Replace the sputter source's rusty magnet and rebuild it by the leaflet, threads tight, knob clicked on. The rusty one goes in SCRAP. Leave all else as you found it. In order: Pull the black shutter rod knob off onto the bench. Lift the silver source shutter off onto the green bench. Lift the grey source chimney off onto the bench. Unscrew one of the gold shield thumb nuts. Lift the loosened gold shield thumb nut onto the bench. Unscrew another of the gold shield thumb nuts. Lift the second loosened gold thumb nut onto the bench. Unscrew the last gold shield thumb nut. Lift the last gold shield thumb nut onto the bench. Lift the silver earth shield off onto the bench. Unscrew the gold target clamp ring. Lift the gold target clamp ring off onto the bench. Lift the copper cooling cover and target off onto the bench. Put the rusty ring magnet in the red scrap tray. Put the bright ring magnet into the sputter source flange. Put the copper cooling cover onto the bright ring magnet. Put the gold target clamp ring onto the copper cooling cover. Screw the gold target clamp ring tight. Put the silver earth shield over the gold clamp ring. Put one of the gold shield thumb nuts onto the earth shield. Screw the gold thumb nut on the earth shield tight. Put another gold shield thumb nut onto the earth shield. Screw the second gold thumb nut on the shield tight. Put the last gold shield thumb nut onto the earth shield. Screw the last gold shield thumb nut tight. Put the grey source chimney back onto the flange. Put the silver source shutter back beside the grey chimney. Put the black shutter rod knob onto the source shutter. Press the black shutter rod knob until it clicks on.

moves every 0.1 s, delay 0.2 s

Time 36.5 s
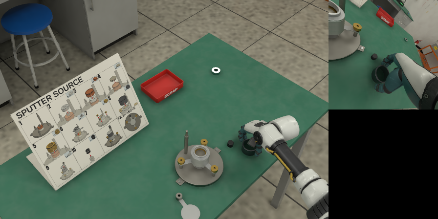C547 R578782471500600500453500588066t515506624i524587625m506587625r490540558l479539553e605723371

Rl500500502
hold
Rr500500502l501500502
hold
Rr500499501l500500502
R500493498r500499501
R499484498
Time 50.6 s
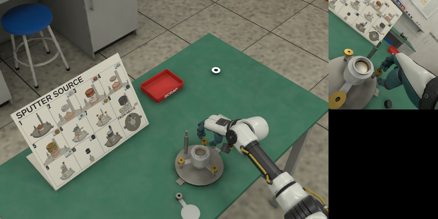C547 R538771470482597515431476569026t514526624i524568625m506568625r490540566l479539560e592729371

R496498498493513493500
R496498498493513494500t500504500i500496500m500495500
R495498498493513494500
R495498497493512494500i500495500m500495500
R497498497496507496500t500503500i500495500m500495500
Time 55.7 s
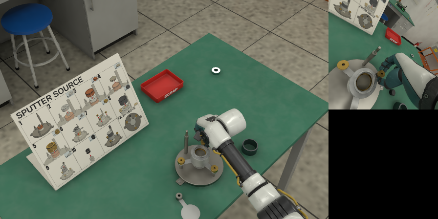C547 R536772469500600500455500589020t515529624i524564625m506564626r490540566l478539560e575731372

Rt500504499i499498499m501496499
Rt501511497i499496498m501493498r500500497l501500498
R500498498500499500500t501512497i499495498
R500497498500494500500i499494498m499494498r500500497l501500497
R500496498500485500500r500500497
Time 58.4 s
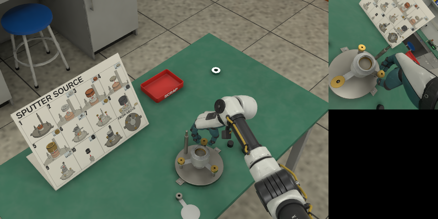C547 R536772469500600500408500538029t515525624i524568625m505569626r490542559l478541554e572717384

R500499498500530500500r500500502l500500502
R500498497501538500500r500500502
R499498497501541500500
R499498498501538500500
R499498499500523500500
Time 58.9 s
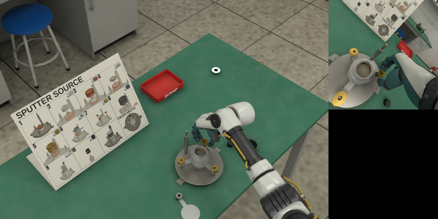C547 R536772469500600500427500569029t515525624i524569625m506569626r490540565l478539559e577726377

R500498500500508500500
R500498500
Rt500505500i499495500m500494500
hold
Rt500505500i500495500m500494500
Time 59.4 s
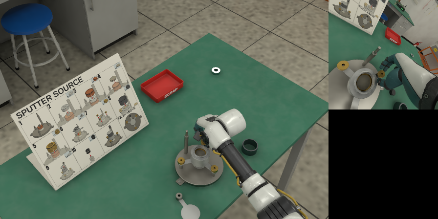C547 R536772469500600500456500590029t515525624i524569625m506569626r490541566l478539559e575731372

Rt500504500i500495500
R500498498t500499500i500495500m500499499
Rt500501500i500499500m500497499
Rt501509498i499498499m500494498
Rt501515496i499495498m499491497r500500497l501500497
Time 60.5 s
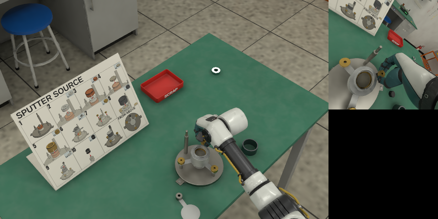C547 R536772469500600500446500584016t516531624i524562625m506563626r490540562l479539556e576730373

R500497499500464500500r500501497l500500498
R500495498500477501500
R500493498
Rr499501499l500501499
hold
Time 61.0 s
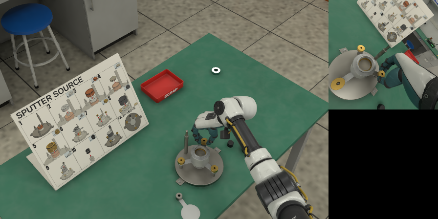C547 R536771469500600500408500539016t516531625i523561625m506562626r490541558l479540553e573718383

hold
Rt500517494r500501499l500501499
R500496498
R501489497
R505484496500502500500
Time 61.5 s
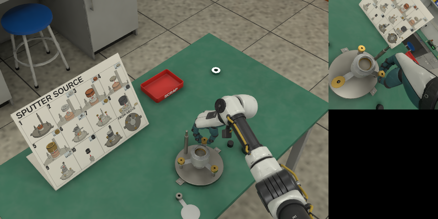C547 R536770469500600500408500538016t516531624i523561625m506562626r490542556l478541551e573717384

R519491492500508500500
R534503486500514500500
R543511482500517500500
R544512482500518500500
R543513482500518500500
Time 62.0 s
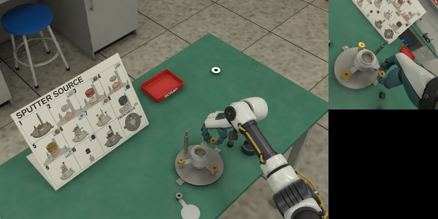C547 R546769465500600500414500551016t515531624i523561625m506562626r490543556l478542551e585722379

R539515483500517500500
R526519488500512500500
R513523494500506500500
R503521498
R500514499t499517495
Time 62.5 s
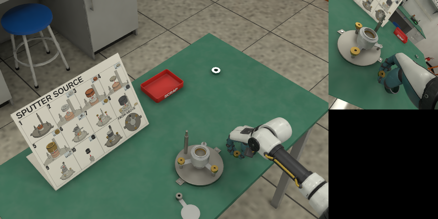C547 R564778458500600500431500572016t515531624i523561625m506562626r490543556l478542551e611723368

R499505499
hold
hold
hold
Rt501509498i500497499m500495498
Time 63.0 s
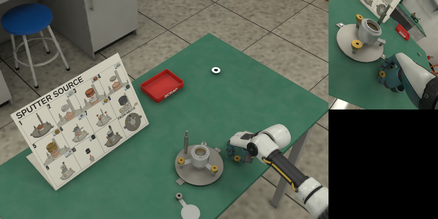C547 R565784458500600500431500572016t514530624i523560625m506562626r490543556l478542551e609726366

Rt501500500i500501500m500499500
Rt500498500i500502500m500502500
Rt500496500i500504500m500504500
R500497499t500492500i500510500m500510499r500499502l500499501
Rm500508499r500497503l501497503
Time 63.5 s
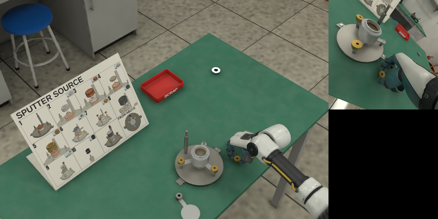C547 R564783458500600500431500572020t514528625i523562625m507564626r490543556l478542551e609726366

Rt501497500i500505500m500504499r500498506l501498505
R499497499t501503500i500498500m500497500r500499504
R499489499l500500502
R499478499r500500502l500500502
R500465498r500500502
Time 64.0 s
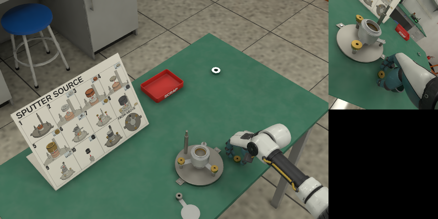C547 R564783458500600500431500572031t515523625i523569625m507570625r490540562l479539556e609725367

R498456498501501500500r500500502
R488456496503503500500r500500502l500500502
R476463493505505500500r500500502
R462476491508508499500
R452486490510511499500l501500501
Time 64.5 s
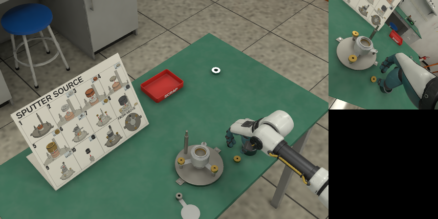C547 R561765457500600503433498574028t515525625i523568625m507569626r490540565l478539558e616717368

R448492489511512499500
R446492489512512499500
R446492489512512499500
R447494489512511499500
R454502490511510499500
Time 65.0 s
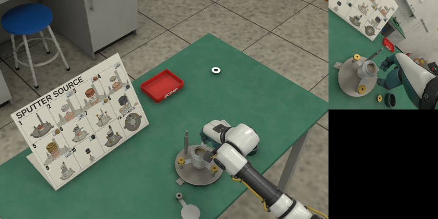C547 R537758453503598521449484584028t515525625i523568625m507569626r490540566l479539560e596736362

R463512491509509499500
R478524494506505499500
R492531497
R500530498
R501520499
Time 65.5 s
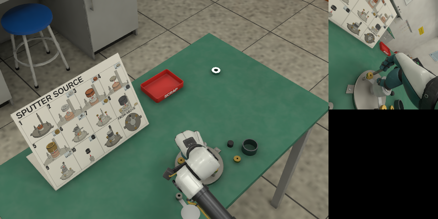C547 R518764450509594534461472588028t515525625i523568625m507569626r490540566l479539560e566747349

R500510499
hold
hold
hold
hold
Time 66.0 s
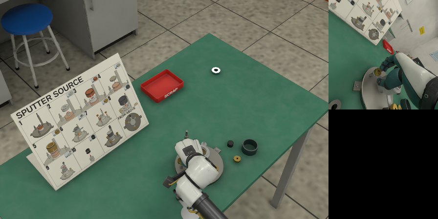C547 R518772450508593534461471587028t515525625i523568625m507569626r490540566l479539560e566748346

R504501491
R505504484
R497503488
R487502494i500492499
R480501491i500489499
R479499487i500489498
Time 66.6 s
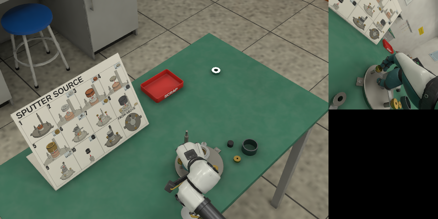C547 R519773447508593535461471587033t515525625i524577626m507569626r490540566l479539560e567750343

R479494501499500500500i499491498m500495499
R484490520i500499500m500492498
R500490520i500503501
R516495508m500499500
R523498506i500502500m500501500
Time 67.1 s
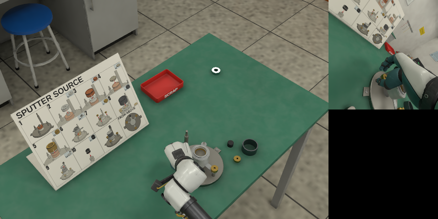C547 R509772448509594534461471588026t515525625i524564625m506568626r490540566l479539560e557748345

R522500508t494501499
R520505495
R513509478t492508498
R499507478t498503500
R485501490t501500501
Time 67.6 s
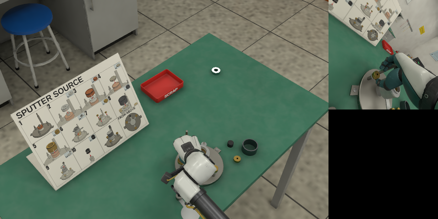C547 R518771451509594534461472588029t516523624i524568625m506568625r490540566l479539560e566748348

R478500489i500492499
R479498487i500491499
R480493501i500493499m501495499
R484489520i500499500m501491498
R500490520i500502500m500495499
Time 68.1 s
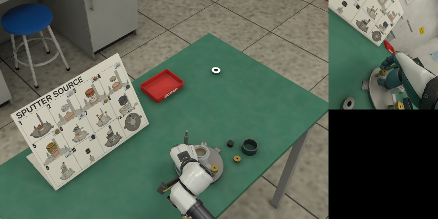C547 R513773445509593535461471588031t515525625i524568625m506576627r490540566l479539560e562750341

R516495508m500499500
R523498506m500501500
R522500509t493500499
R520505495t492503499
R514510478t492508498
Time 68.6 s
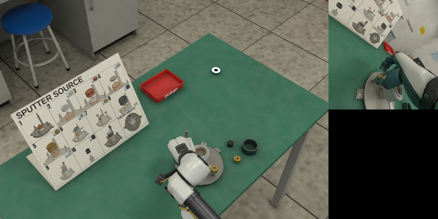C547 R513770451508594534461472588030t523522625i524568625m507568625r490540566l479539560e562747347

R499508478t498503499
R485500490t501501500
R478499489i500492499
R479498487i500491499
R480494501i500493499m500495499
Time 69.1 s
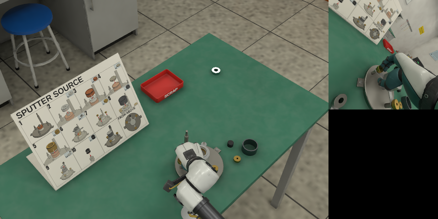C547 R518773447509593534461471588030t513526624i524575626m507568625r490540566l479539560e565750343

R484490519i500499500m500491498
R500490520i500501500
R516494509i500502500m500499500
R522498506t499500500m500501500
R522500508t493500500
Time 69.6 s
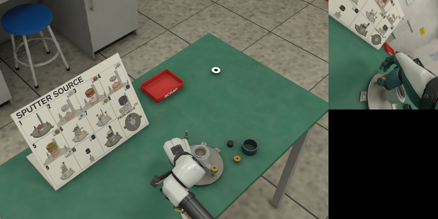C547 R510771450509594534461472588026t516526624i524567625m506567625r490540566l479539560e558747347

R520505495t492503500m500501500
R514510479t492507499
R499508478t498503499
R486501489t500501500
R478500489t502500500i500492499
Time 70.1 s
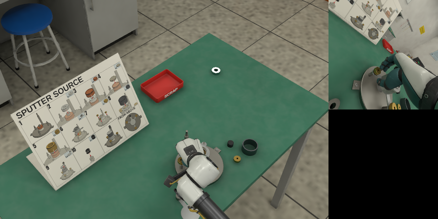C547 R520773449509594534461472588029t514525624i524570625m506568625r490540566l479539560e568749345

R478498487i500490499
R479494501i499492499
R485489519i500499500m501491498
R500489520i500502500m500495499
R516495509m500499500
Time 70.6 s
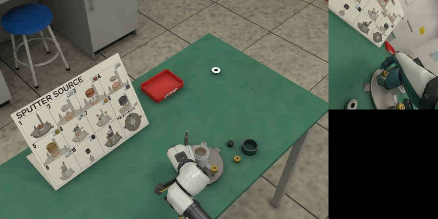C547 R511773445509594534461472588028t515526624i524566625m506571626r490540566l479539560e560749342

R522499506m500501500
R523501509t493499500i500501500
R520505495t492502500
R514510478t492507499
R499507478t498503500
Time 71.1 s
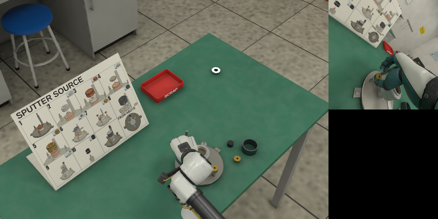C547 R516770452508594534461472588033t520519625i524568625m507568625r490540566l479539560e563747348

R485501490t500501500
R478499490t502500500i500491499
R478498487i500490499
R479493501i500492499
R484489519i500499500m500491498
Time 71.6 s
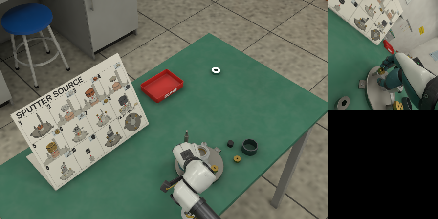C547 R516773446509593535461471588032t514526624i524572626m506573626r490540566l479539560e564750342

R500489520i500502500
R517496508m500499500
R523499506m500501500
R522500510t493500500
R516503503t492502500
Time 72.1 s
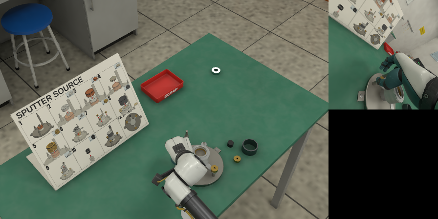C547 R511770450508594534461472588026t521526624i524567625m506567625r490540566l479539560e560747347

R508506492t493507499
R502505488t498503499
Rt500501500
Rt502500500
hold
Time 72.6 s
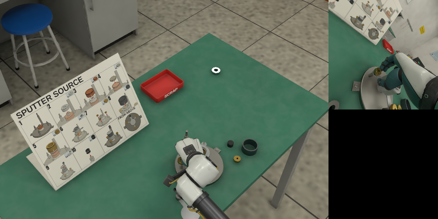C547 R519773450508594534461472588027t513526624i524568625m506568625r490540566l479539560e566748346

hold
hold
hold
R503499491
R504501484
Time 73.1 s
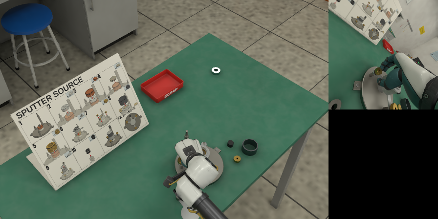C547 R519773450509594534461472588027t515526624i524568625m506568625r490540566l479539560e566748346

R497501488
R486500494
R480500490i500489498
R479499487i500489498
R480495501i499492499
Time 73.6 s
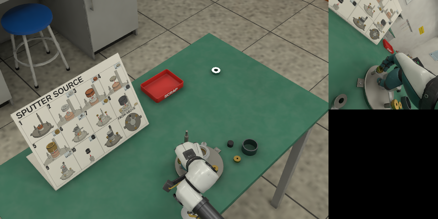C547 R517773447509593535461471588031t515526624i524575626m506568625r490540566l479539560e565750343

R484491519i500499500m500492498
R500490520i500503501m500496499
R516495509m500499500
R523498506m500501500
R522500508t493500500i500501500
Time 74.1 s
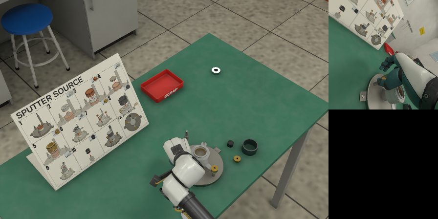C547 R510770450509594534461472588026t516525624i524566625m506567625r490540566l479539560e558747347

R520505495t492502500
R514510478t492507499
R499508478t498503500m500500501
R485501490t500501500
R478500489t502500500i500492499
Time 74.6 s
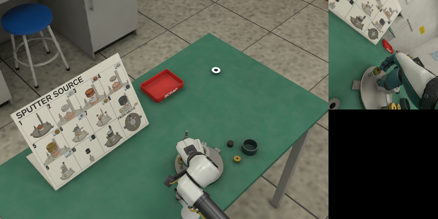C547 R520772448509594534461472588029t514525624i524570626m506568625r490540566l479539560e568749345

R478498487i500490499
R479493502i500492499m501495498
R485489520i500498500m501491497
R501489519i500502500
R516495508m500499500
